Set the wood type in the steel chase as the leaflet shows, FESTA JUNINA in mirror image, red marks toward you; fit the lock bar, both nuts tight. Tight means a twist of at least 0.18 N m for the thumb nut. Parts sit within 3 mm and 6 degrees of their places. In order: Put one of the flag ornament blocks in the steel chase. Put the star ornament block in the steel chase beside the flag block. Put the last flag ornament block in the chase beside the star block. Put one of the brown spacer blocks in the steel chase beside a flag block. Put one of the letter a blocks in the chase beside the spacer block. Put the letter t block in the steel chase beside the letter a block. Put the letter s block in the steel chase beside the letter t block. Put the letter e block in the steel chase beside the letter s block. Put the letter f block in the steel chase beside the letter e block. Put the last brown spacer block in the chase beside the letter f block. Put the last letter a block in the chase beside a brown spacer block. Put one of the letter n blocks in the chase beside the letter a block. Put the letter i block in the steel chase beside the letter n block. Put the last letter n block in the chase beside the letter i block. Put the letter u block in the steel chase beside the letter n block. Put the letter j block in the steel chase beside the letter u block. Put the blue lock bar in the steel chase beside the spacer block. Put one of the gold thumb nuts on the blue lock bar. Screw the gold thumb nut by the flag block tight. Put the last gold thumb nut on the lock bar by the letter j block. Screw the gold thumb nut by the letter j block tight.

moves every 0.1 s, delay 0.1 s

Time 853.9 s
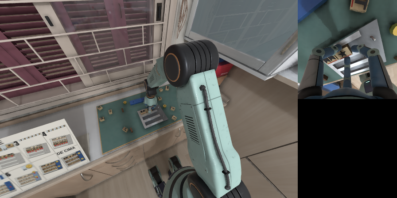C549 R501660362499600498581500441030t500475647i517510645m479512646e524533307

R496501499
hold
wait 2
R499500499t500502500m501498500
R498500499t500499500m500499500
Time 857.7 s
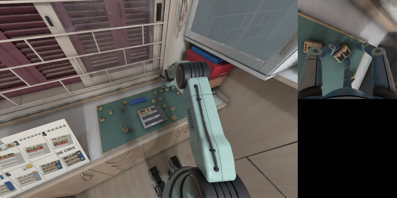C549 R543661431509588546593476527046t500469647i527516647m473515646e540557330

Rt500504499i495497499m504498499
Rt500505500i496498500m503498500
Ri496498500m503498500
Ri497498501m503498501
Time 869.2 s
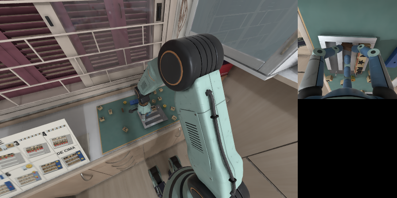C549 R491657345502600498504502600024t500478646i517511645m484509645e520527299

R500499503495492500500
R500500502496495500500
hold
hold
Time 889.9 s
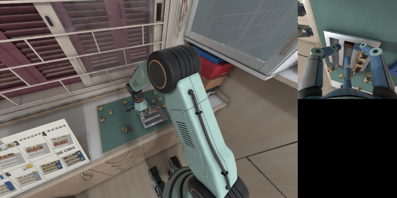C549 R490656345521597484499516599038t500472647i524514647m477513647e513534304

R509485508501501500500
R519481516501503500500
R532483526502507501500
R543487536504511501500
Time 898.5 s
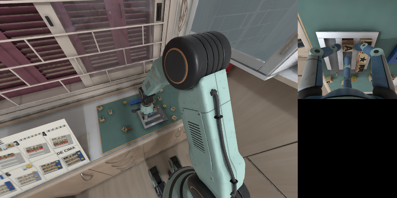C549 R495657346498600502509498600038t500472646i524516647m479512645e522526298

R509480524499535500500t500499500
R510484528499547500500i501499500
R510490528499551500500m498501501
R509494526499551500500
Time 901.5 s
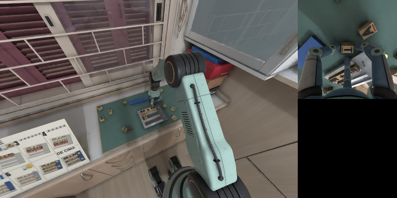C549 R508662384500600500570500428042t500471646i525515647m474515647e526544319

Rt500504500i495497500m504498500
Ri497498501
Ri498498501
Rt500498500i501500500m504498500
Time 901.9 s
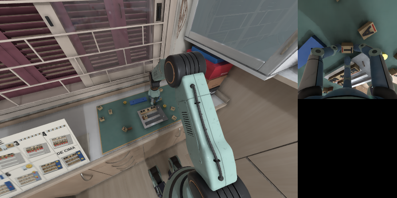C549 R508662384500600500570500428035t500474646i521513647m478513646e526544319

Rt500501500i498498499m501499500
Rt500504499i495497498m504498499
hold
R500498499
R499490497500499500500i496495498
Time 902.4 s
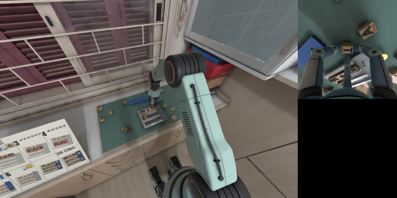C549 R508662384500600500570500428030t500475647i520513647m482511646e526544319

R499481493500495500500m501499499
R497476486501479499500
R496477479501462499500
R495482477501455499500
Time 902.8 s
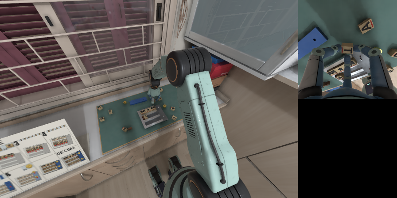C549 R508655380500600501580500439029t500475647i519513646m483510645e527538314

R496487477502452498500
R495492478502452498500
R495495478502452498500
R496498478503452498500
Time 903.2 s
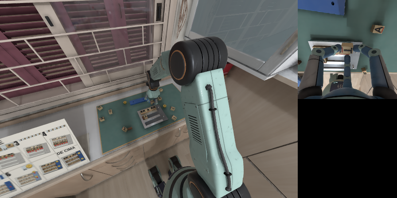C549 R506649371501600504600499505029t500475647i519513646m484509645e527530305

R496500478503453498500
R496502477503452498500
R495503477503453498500
R495507474504453498500t500504499i498495499
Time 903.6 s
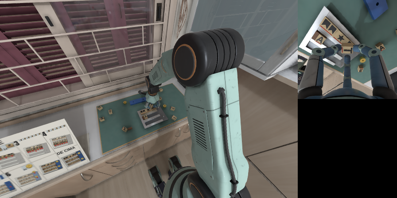C549 R504649362499600509577495564029t500475647i519513646m484509645e527524298

R495510473504455498500
R496514478502469499500
R497516485501483499500
R499511493500493500500
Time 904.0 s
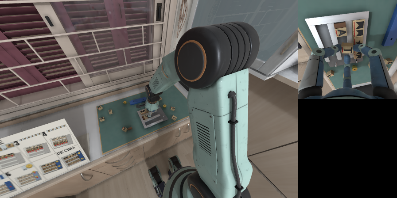C549 R502653350495599513517488598029t500475647i520512647m484509645e527522294

hold
R500500499500500500500
hold
hold
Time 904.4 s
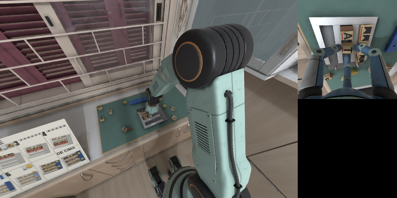C549 R501656348494599513510488599029t500475647i520512647m484509645e527522295

R498503500501500499500
R496505499501499498500
R496505498
R498503498
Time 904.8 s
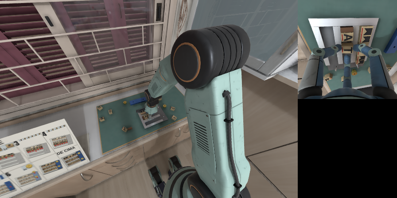C549 R501657348495599514510487599029t500475647i520512647m484509645e525523295

R500503499
R500504500498500499500
R499504502494500497500
R498503503491500496500
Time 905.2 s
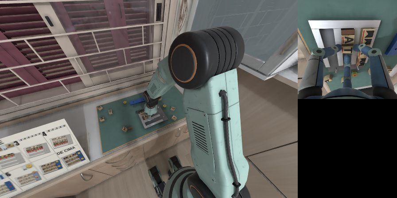C549 R500658348496599513509488599029t500476647i520513647m484509645e525524297

R497503502492500497500
R497502501495500498500
R497502500
R497501499
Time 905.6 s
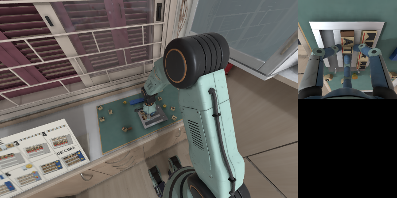C549 R499660348501600502509498600029t500476647i520513647m484509645e523527300

R497500499
hold
hold
Rt500502499i498496499
R498500499t500501500i499499500
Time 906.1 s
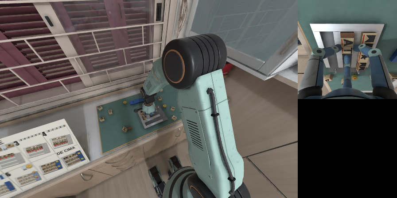C549 R498660348501600501509499600028t500476647i520513647m484509645e522528300

Rt500499500i501501500m499501500
R500499500t500497500i503501500m497502500
R501493500t500495500i505502500m495503500
R500486500i505502500
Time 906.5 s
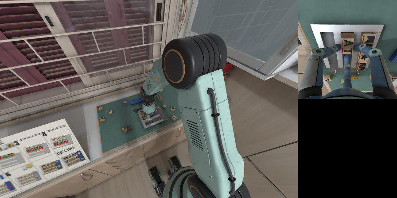C549 R498659348501600501509499600032t500473647i521514647m482510645e522527300

R492481501500498500500m495503501
R481479502500495500500i502500500m496502501
R466479505500491500500
R454481506499486500500m497501501
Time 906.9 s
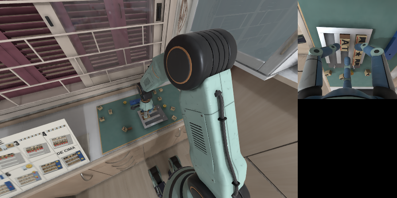C549 R493651348501600502504498600041t500470647i525515647m477513646e523525296

R446488507499481500500m498501501
R443496508499478500500
R441499508499476500500
R441500508499475501500
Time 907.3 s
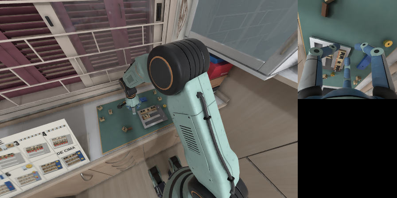C549 R469646351502600501474500597043t500470647i525515647m475514646e514529298

R443500507500475501500
R441500508500475501500
R442502508500477501500
R443505508500479501500
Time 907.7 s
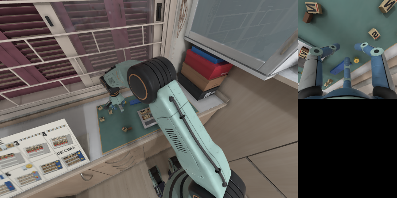C549 R443646355501600500440501580043t500470647i525515647m475514647e500541302

R450510506500483501500
R459515505500487502500
R469517504500491502500
R480515503500495501500
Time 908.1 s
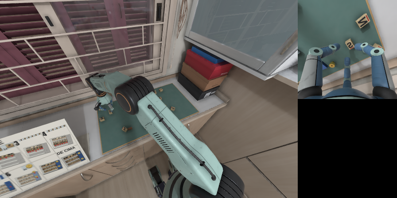C549 R423651357500600499423501564043t500470647i525515647m475514647e487559305

R490509502
hold
hold
hold
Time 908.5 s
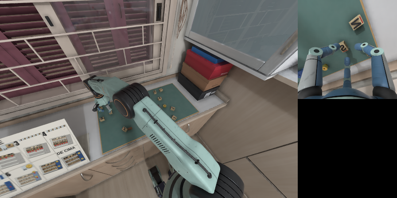C549 R419655357500600499421501561043t500470647i525515647m475514647e483567305

R500508499t500498500i502501500m498502500
R500515498
R500517499
R500513500
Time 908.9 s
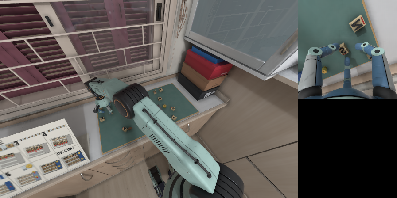C549 R419659357500600499421500561046t500469647i527516647m473516647e483567305

R501509500
hold
R500501500
hold
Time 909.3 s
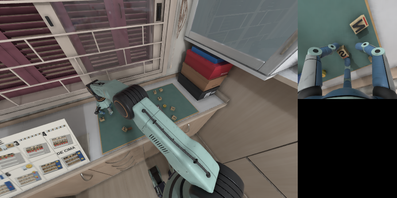C549 R419662357500600499421500561047t500468647i527516647m473516647e483569306

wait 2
Rt500512500i490494500m510494500
Rt500504499i496497499m504497499
Rt500504500i496497500m503498500
Rt500502499i498499499m501499499
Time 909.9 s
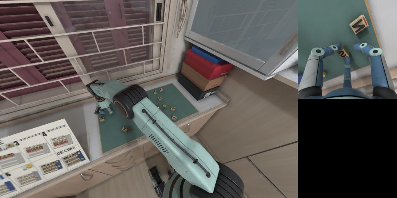C549 R419662357500600499421500561035t500475647i522513647m478513647e483569306

Rt500506499i495497499m505497499
hold
R503493500500501500500i496498499
R507482499500502500500t500503499m504496498
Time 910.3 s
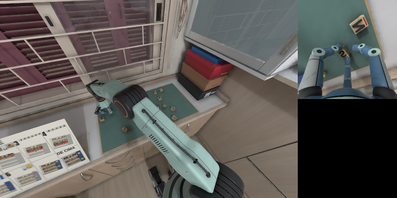C549 R419662357500600499421500561031t500477646i519511646m479514646e483569306

R518473499500512500500
R534468498500529500500m503495498
R546474497500542500500
R550485496499549501500
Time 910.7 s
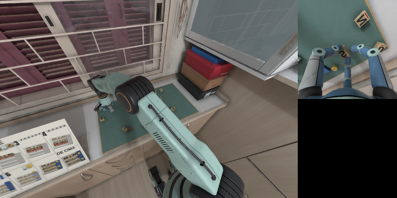C549 R427652356499600500437500577029t500477647i517510645m480514646e490556304

R549494496499552501500
R548498497499553501500
R545499497499553502500
R544500496499554502500
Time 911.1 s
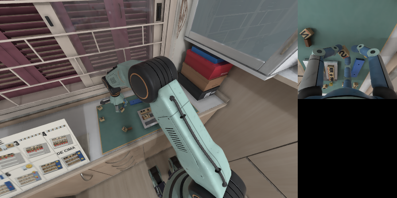C549 R449648355497600501508500600029t500476647i517510645m479513646e503539302

R543500496499553502500
R543500497499553503500
R544500497499554504500
R544500497500552503500
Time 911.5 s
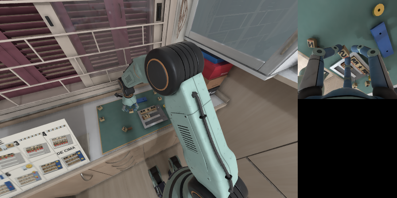C549 R468647354494600503578503563029t500476647i517510645m479513646e514530299

R547500496500553503500
R549501496500553503500
R551504496500549503500
R552509496500543503500
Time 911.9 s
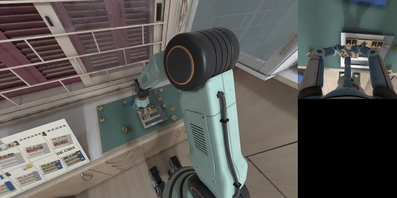C549 R488648352492599509599509487029t500476647i517510645m479513646e524523294

R543514497500532502500
R527519498500517500500
R514518499500506499500
Rm502495499
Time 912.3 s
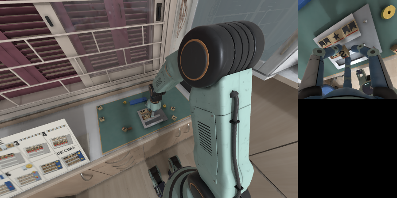C549 R506653351494599512581512443029t500476647i517510645m479513646e529522295

R501501500501500500500
hold
hold
R498504500498499501500
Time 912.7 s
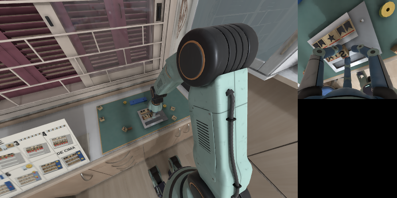C549 R508656351494599513581512442029t500476647i517510645m479513647e529522296

R497506500498498503500
R498505499499499502500
R499504498
R499503499499500500500
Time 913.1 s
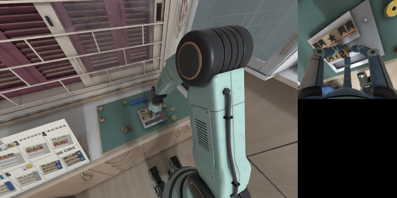C549 R507657351492599511581513443029t500476647i517510645m478513647e529523297

R499503501497500499500
R499504502494500498500
R498504503491500496500
R498504502492500496500
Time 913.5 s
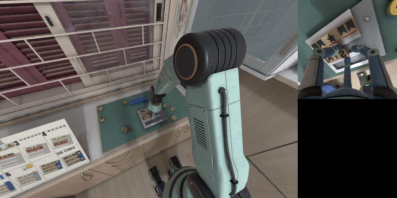C549 R506659351493600506581509442029t500476647i517510645m478513647e528525300

R498503501495500498500
R497501499
R496501499
hold
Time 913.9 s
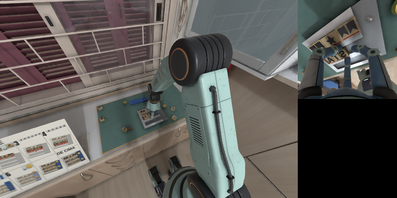C549 R505660351497600498581501442029t500476647i517510645m479513647e526528303

hold
hold
R498500499t500501500m501497500
R497500498t500499500m500500501
R499500499t500498500i502501500m498501500
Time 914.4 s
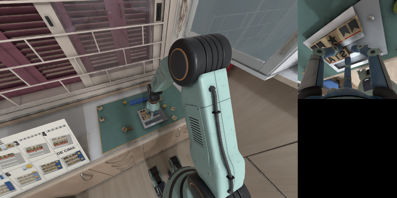C549 R505660351497600498581501442029t500477646i517510645m479514647e526528303

R501499499t500496500i504502500m496502500
R501493500t500496499i505503500m495502499
R502486501t500497500m497501500
R510481503500501500500i504503501
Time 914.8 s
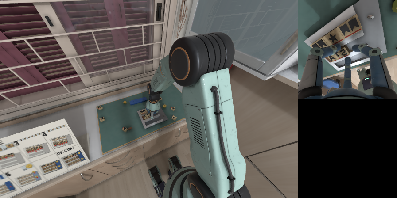C549 R505658351497600498581501442038t500472646i520512645m476515646e526527302

R520478506500503499500i504502501
R534478510500508499500t500499500m500499500
R545481514500512499500
R553490516500515498500m500499500
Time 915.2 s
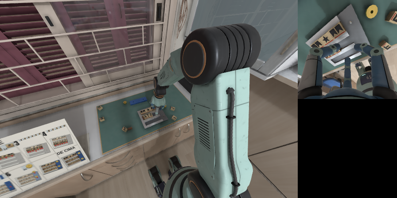C549 R516649354497600498576501435042t500471647i524514646m475515647e531523298

R555499517501516498500
R550509515501513498500
R542515513501510498500
R531517510500507498500
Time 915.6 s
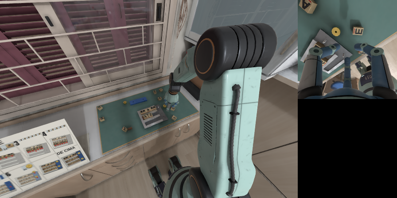C549 R536649360498600499562500422042t500470646i525514646m475515647e539523300

R520516506500504499500
R509510503
R503503501
hold
